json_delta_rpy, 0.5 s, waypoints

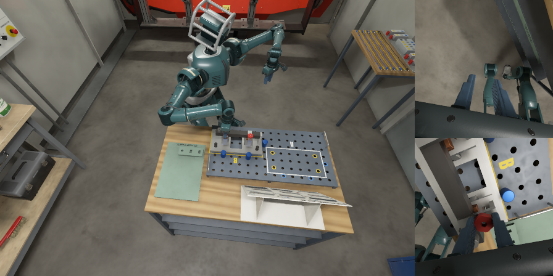R 403 -298 1002, 0 0 -100, 49 -87 0, 29. L 349 215 1028, 0 0 -100, -14 -99 0, 30. Base. Camera 792 -849 1915, -40 41 -82, 74 67 -3

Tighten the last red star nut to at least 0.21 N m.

{"right": {"position": {"x": -0.1, "y": 0.1, "z": 0.1}, "rotation": {"roll": 0.0, "pitch": 0.0, "yaw": -64.3}, "grip": 0.00}, "left": {"position": {"x": 0.2, "y": 0.1, "z": 0.3}, "rotation": {"roll": -0.1, "pitch": 0.1, "yaw": 0.0}}, "base": {"forward": 0.0, "left": 0.2, "turn_left": 0.0}}
